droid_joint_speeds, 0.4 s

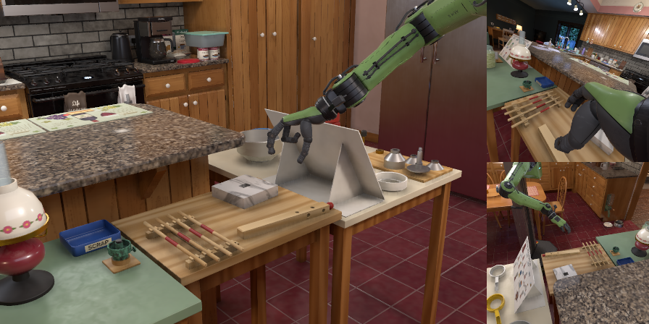R joints -35 72 108 -36 108, 424 -469 221, 34 11 -93, 75 -63 20, 63, tips 15 8 124, 24 86 125, 6 87 125, -10 41 66. Torso joints 844. Base. Camera 820 654 602, -23 -92 -32, -97 25 -3

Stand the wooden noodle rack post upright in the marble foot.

[0.61, -0.93, -0.60, -0.49, -0.33, 0.32, 0.000, 0.000, 0.000, 0.000, 0.000, 0.000, 0.000, 0.000, 0.000, 0.000, 0.000, 0.003, 0.000, 0.000, 0.000, 0.000]
